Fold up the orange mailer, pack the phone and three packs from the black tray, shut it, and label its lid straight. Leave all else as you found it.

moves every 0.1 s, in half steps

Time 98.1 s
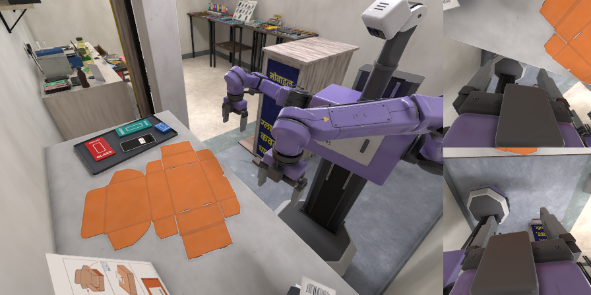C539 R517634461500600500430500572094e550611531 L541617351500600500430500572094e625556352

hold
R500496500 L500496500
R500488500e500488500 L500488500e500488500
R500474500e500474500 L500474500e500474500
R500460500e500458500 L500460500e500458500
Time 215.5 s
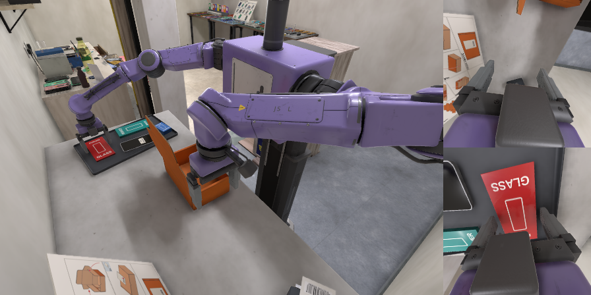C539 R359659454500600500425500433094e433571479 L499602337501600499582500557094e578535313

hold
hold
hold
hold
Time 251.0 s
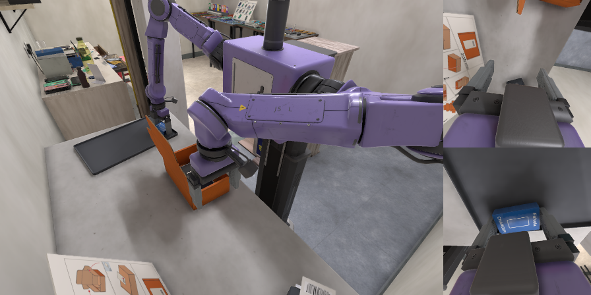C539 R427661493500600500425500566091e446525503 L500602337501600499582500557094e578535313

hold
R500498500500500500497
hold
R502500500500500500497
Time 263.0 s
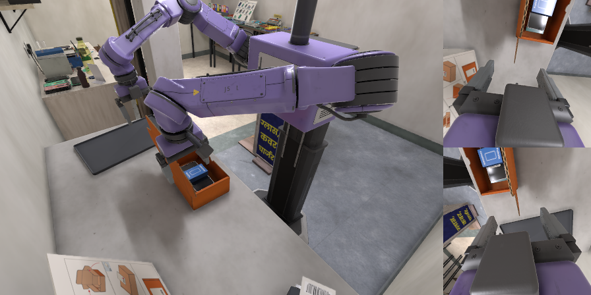C539 R434600422517599498419513442094e470523490 L481599356505599516582487555094e561533339

R505592507 L490562517
R504572504 L494568516
R504550500500500502500 L499562512
R506538501 L503550508
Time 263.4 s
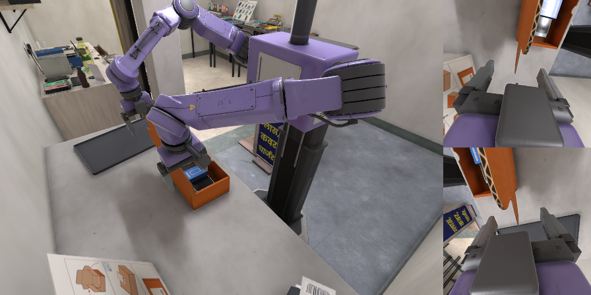C539 R435614423517599499420513441094e468527489 L479610359505599516582487555094e558536339

R506524499 L503540506
L504534504
L502526504
hold
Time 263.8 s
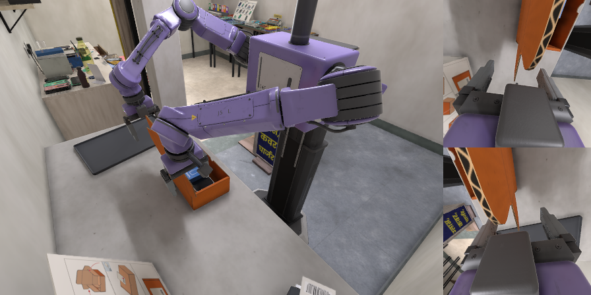C539 R436616422516599499420512442094e467528488 L480615359505599516582487555094e557539339

hold
hold
hold
Le505516490
Le508538481
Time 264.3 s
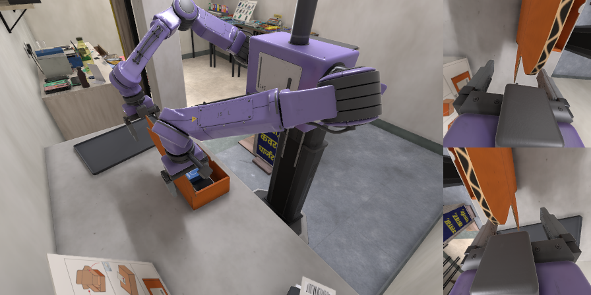C539 R436617423516599499420512442094e467528488 L480617360505599516582487555094e557539339

L500500500e511558473
L500500500e513566473
Le508572477
Le506570482
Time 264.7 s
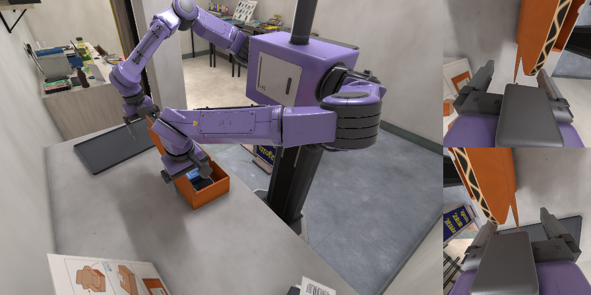C539 R436617422516599499420512442094e467528488 L480617360505599516582487555094e559549335

Le505570486
Le505562490
hold
hold
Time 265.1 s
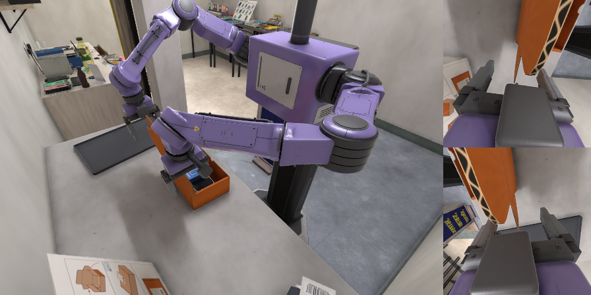C539 R436616423516599499420512442094e467527488 L480616360505599516582487555094e559559333

L500500500
hold
hold
Re497508508
Re486526521
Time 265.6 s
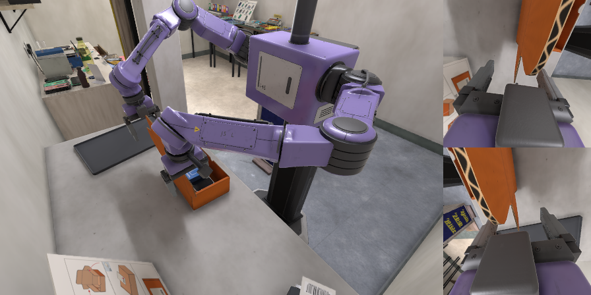C539 R436617423516599499420512442094e467528488 L480617360505599516582487555094e559560333

R502500500e475544534
Re470554541
Re468564541
Re470570537
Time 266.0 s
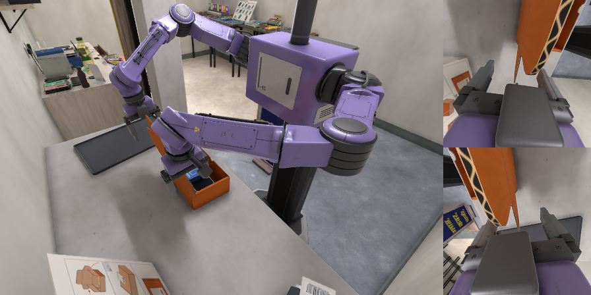C539 R436617422516599499420513441094e463535494 L480616360505599516582487555094e559560333

Re474572536
Re479572530
Re482574524
Re486572521
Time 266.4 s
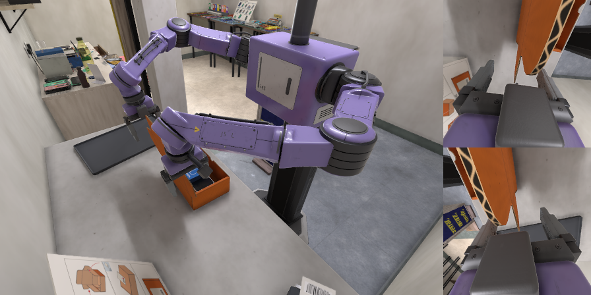C539 R436617422516599499420512441094e459547499 L480617360505599516582487555094e559560333

Re489574515
Re493558509
hold
hold
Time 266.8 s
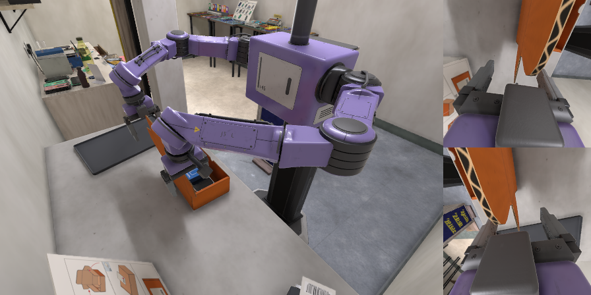C539 R436617423516599499420512442094e457557501 L480617360505599516582487555094e559560333

R500500500
hold
hold
R502498504500500500460 L500498502500498502460
R503496506498498500460 L500498504500498504460
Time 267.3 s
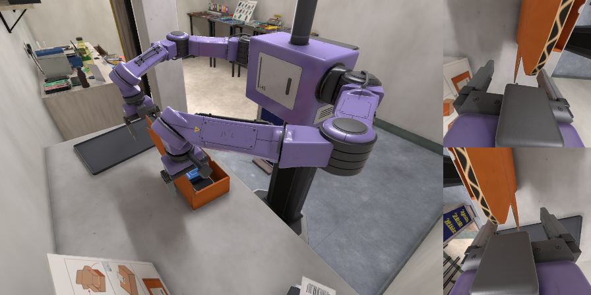C539 R436617423516599499420512442088e457558502 L480617360505599516582487556085e559560333

R503496506498498500460 L500496504498498504460
R504498504498498500460 L502498502498498502460
R502500502500500500460 L500498502500500500460
R500500500500500500482 L500500500500500500485
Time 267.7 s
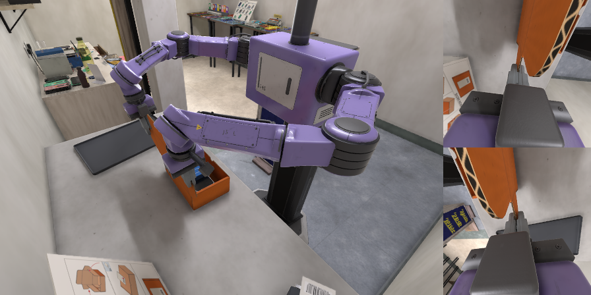C539 R436616424516599498420512441006e458558503 L480616360503599515582489557003e560560332

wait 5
L500502500
hold
hold
R506500503502516502500 L504502504498486500500
R510498505504532502500 L507500507498470498500
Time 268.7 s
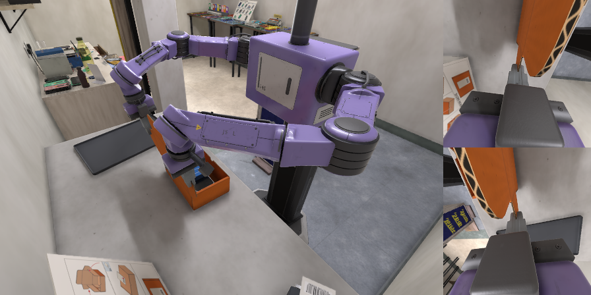C539 R436616424516599498419512442002e458557503 L480616360503599515581489558002e560560332

R515498508504544504500 L511500511496458498500
R515498508506546503500 L511500513496452498500
R518498506506548503500e502490516 L511500513496452498500
R518498506506548503500e502492516 L511500515496452496500
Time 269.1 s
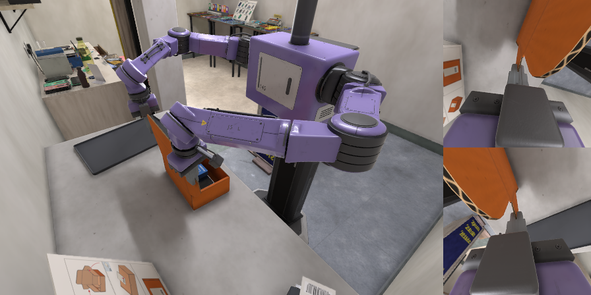C539 R438616425514599496409511461002e458555506 L482616362501599513567490573002e562557331

R518498504506550503500 L509500515496452496500
R518498502506550503500 L508500517496452496500e502488500
R518498502506550503500 L506500517496450496500
R518498500506548503500 L506500517496452496500
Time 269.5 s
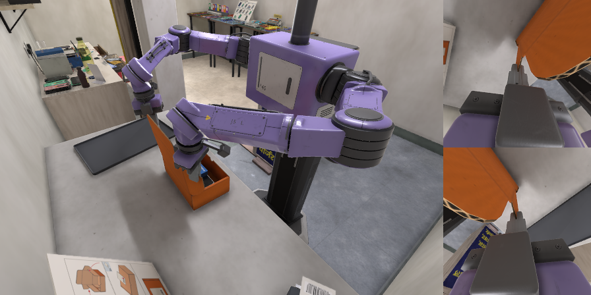C539 R442615426510599496401510492002e458553508 L483615364499599511542491590002e563554331

R518498498506548503500 L504500517496452496500
R516498498506548503500 L504500518496452496500
R517498496506550503500e502486498 L502500518496452496500e493482507
R517498496506550503500 L502500518496452496500e491486507
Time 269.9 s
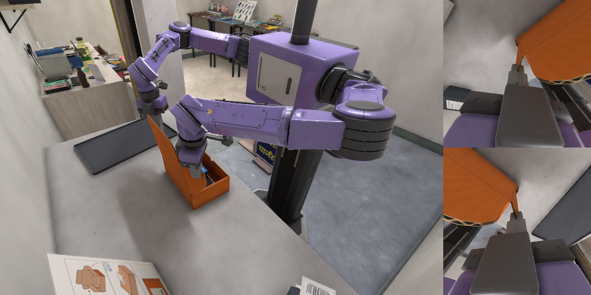C539 R445615425508600496402508519002e459550509 L484615367498600508516492598002e562551332

R517500494506550503500 L500502518496452496500
R515500493506548503500 L500502518496452498500
R515500493506550503500 L498502518496454498500
R513500491506548503500 L496502518496454498500
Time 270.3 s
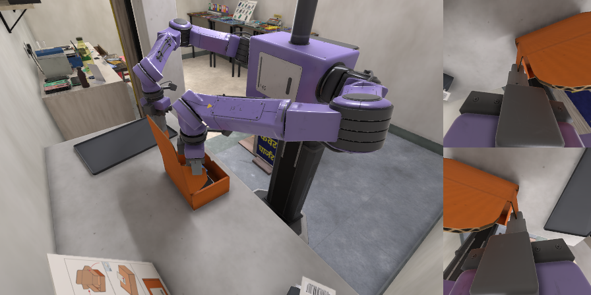C539 R448615424505600497411506546002e459547508 L484615370498600505488495599002e561547334

R513500491506550503500e503482486 L494502518496454496500
R511500489506550503500e502488484 L494502518496452496500
R511500489506550503500e502488482 L492502517496452496500
R509500489504550502500e504482480 L492502517496452498500
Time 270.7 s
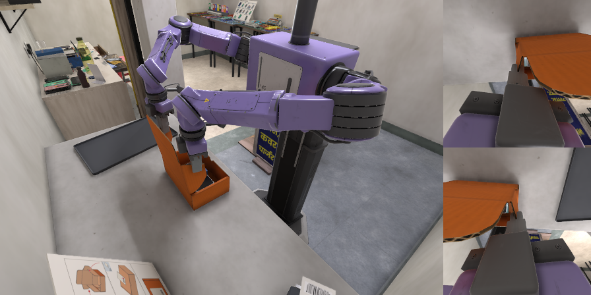C539 R450615422502600499427503568002e460545505 L484615373499600503462497592002e558544336

R509500489504550502500e504480476 L492502515496454498500
R507502489504548504500 L492504515494456499500
R509504491497534510500 L497506510491468507500e497488506
R509508495488520519500 L504510502486480517500
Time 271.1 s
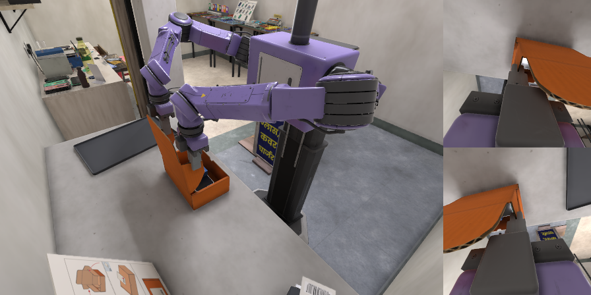C539 R452615420500600500445500583002e461541502 L483615375500600500442500582002e556540339

R508512497484508525500 L508514497481492526500
R509514495479502528500 L511516493481498530500
R509516493479502530500 L511518489481498530500
R511518493479500530500e500506524 L511520487481498530500e525496488
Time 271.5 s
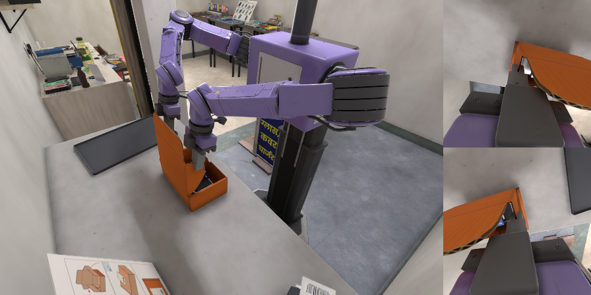C539 R454617420486599491449501586002e461540506 L484616376487599490439500579002e559538338

R511520493481500530500 L509522487481498530500e521500488
R509520495481500528500 L509524489481498530500e517502490
R509522495481500528500 L507526489481498530500e511506491
R507524493481502528500 L507526489481498530500e507508493
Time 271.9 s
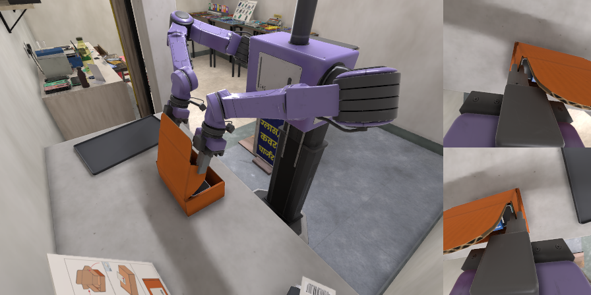C539 R456620419470593480449502586002e461542508 L486619375470593479439499579002e562538336

R507526493481502528500 L507528487481498530500e503510494
R505526490481502528500 L505530486481500530500
R503528490481500528500 L504530484481500530500
R503528490481500528500 L503532486483500529500
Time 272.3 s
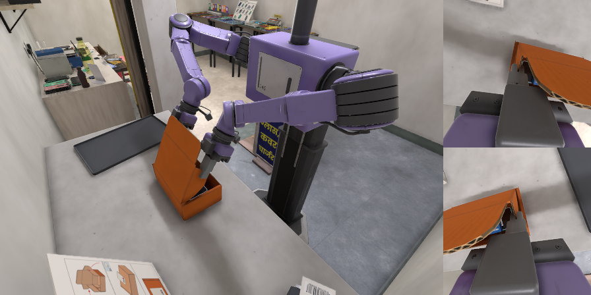C539 R457624417453583469449503586002e460544507 L487624373453582467439497579002e562539336

R501530490481500528500 L502534484483498529500
R499528488481502528500 L501534486483498529500
R499526490484502525500 L499530486486498525500
R499520492486502519500 L499524488490500519500
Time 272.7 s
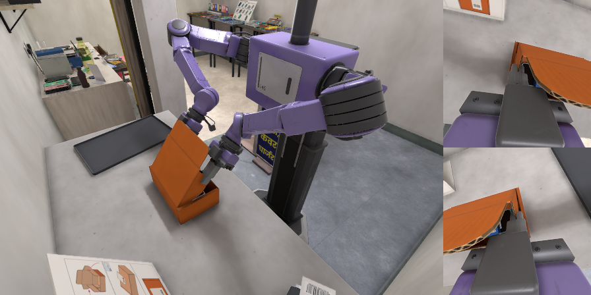C539 R457629415441570460448505585002e459549503 L487628371441569458439496580002e558543337

R499514494
L499510494
L500506496502500502500
hold
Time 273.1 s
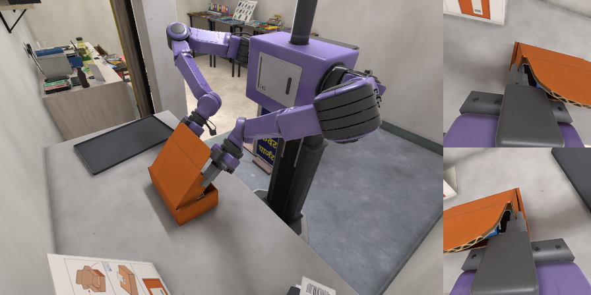C539 R458630415438566458448505585002e458551502 L487630371438565456440496580002e557545337

hold
hold
R498500500500500500540
R498500500500500500540
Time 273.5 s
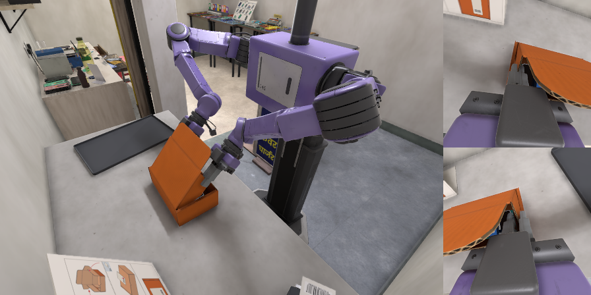C539 R457630415437566458448505585029e458551502 L487630371438565456440496580001e557545337

R498500498500500500540
R500500498500500500513
hold
hold
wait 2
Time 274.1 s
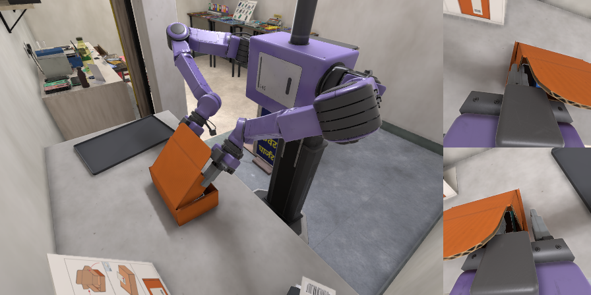C539 R457630415437566458448505585055e458551502 L487630371437565456440495580001e557545337

R508492505
R523476516502502500500
R527462535511512507500
R519460552525528516500
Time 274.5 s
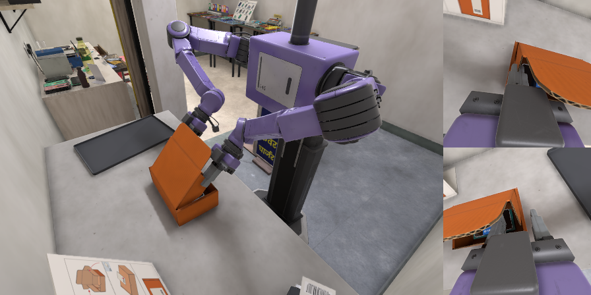C539 R460626418435566462451502587055e459549503 L487630371437565456440495580001e557545337

R503464557529538507500e505470466
R491468551518536482500e506478521
R486472539500528454500e508494587
R487476527482518434500e513512632
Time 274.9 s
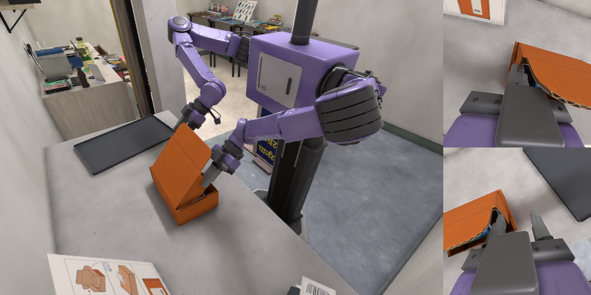C539 R460621426438576480468499595055e459546504 L487630370437565457440495580001e557545336

R490480517471510427500e522528647
R491480507463506426500e530538642
R494480503461502426500e538542628
R494480499459500428500e540544608
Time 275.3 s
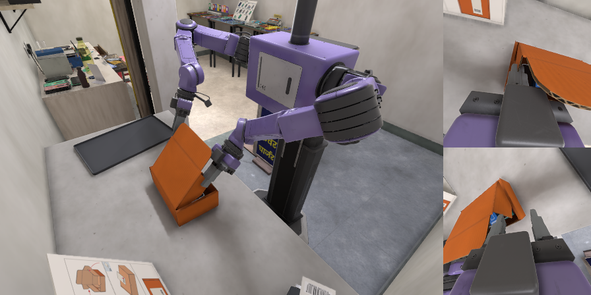C539 R459618428473590465477529593055e464551527 L487630370437565457440495580001e557545336

R494480499457500427500
R494480499457500427500
R494480499457500427500
R494480497457500429500
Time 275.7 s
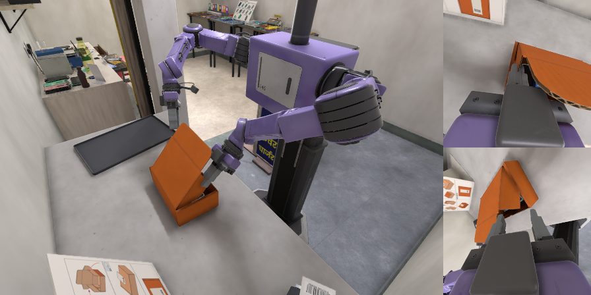C539 R458615428505584446493554584055e470557540 L487630370437565457440495580001e557545336

R496480498457500429500
R496482498457500427500
R498480498457498427500
R496480496457498427500
